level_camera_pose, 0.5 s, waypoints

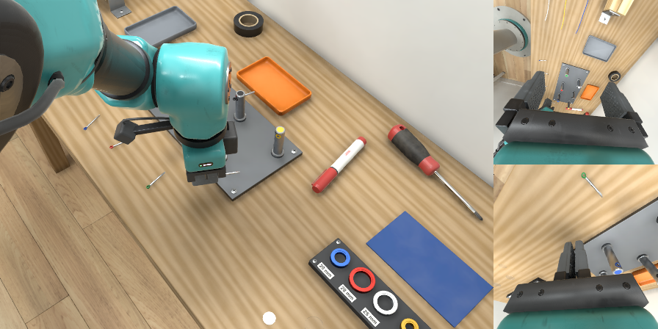R -49 590 416, 0 100 0, -19 0 98, 4. L -240 349 739, -1 100 0, 68 0 74, 94. Camera 645, 2 81 59, 100 -2 0
R488647354500600500481500598004 L440587435499600500568500574094

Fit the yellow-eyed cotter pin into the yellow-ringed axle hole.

R498645354500600500431500573001
